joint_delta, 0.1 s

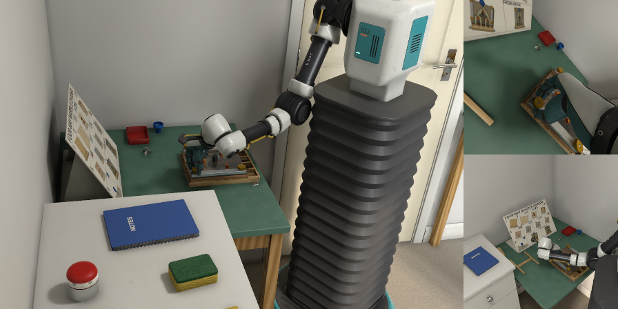R joints 19 2 70 -34 -99 104, 433 -352 63, 0 1 -100, -29 -96 -1, 26, tips 14 26 124, 23 68 125, 5 66 125, -11 43 56, -22 41 51. Torso joints 452. Base. Camera 1473 764 978, -64 -59 -49, -70 71 6

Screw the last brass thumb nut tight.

R400512633512654232499t500502500i500500500m500500500r500500500l500500500 B500500500
